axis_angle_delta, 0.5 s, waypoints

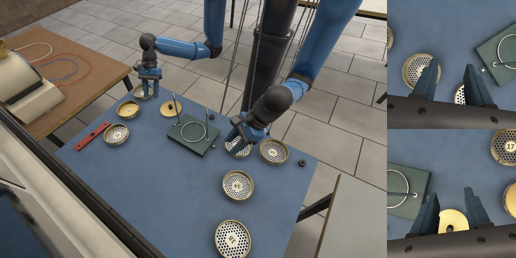R 439 -332 199, 46 20 -87, 39 -92 0, 40. L 497 119 229, 37 -34 -87, -67 -74 0, 40. Base. Camera 824 241 800, -44 -39 -81, -58 81 -8

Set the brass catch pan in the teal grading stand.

right position: 1.5 -3.9 -3.4; rotation: 0.00 0.01 -1.00 9.2; gripper: 2.8
left position: 0.0 0.0 -0.1; rotation: 0.32 -0.77 -0.55 0.2
base: 0.0 0.0 0.0
